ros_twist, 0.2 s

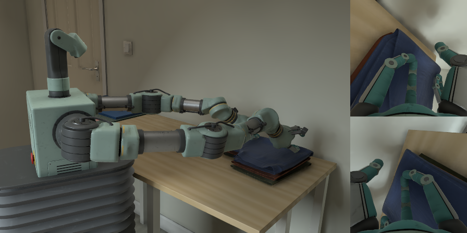R 859 -205 67, 78 9 -62, -61 -7 -79, 43, tips 0 -68 147, 6 -9 143, -4 -8 142. L 812 -32 68, 78 -11 -61, 61 -8 79, 44, tips 0 69 147, 5 10 143, -5 10 142. Base. Camera -98 -1044 519, 44 86 -27, 89 -45 1

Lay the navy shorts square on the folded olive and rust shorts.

right_twist: {linear: {x: -0.024, y: -0.009, z: 0.048}, angular: {x: 0.01, y: 0.10, z: 0.00}}
right_gripper: {position: 0.052}
right_thumb: {thumb_x: 0.000, thumb_y: 0.096, thumb_z: 0.000}
right_index: {index_x: 0.320, index_y: 0.154, index_z: 0.123}
right_middle: {middle_x: -0.314, middle_y: 0.171, middle_z: 0.118}
left_twist: {linear: {x: -0.024, y: -0.007, z: 0.050}, angular: {x: 0.01, y: 0.10, z: 0.00}}
left_gripper: {position: 0.049}
left_thumb: {thumb_x: 0.000, thumb_y: -0.098, thumb_z: 0.003}
left_index: {index_x: 0.315, index_y: -0.162, index_z: 0.129}
left_middle: {middle_x: -0.315, middle_y: -0.154, middle_z: 0.125}
cmd_vel: {linear: {x: 0.000, y: 0.000}, angular: {z: 0.00}}
